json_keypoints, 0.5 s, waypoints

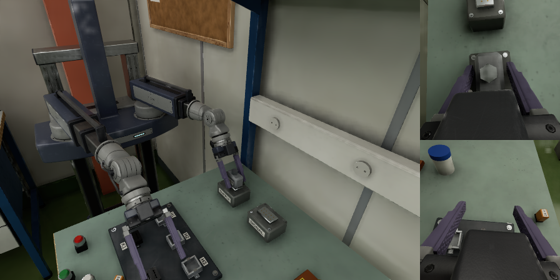R 775 -82 136, 83 0 -56, 0 -100 0, 80. L 588 270 76, 58 0 -81, 0 -100 0, 55. Camera 1113 -172 653, -72 46 -51, 54 84 -1
{"right": {"points": [675.8, -81.5, 203.5, 775.2, -31.7, 136.2, 775.2, -131.7, 136.6]}, "left": {"points": [518.7, 270.3, 173.4, 588.2, 232.6, 75.8, 588.4, 307.2, 75.6]}}

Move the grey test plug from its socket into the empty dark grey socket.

{"right": {"points": [675.6, -81.5, 203.2, 775.2, -31.6, 136.1, 775.3, -131.6, 136.5]}, "left": {"points": [519.2, 270.3, 173.6, 588.7, 254.9, 75.8, 588.8, 284.8, 75.8]}}
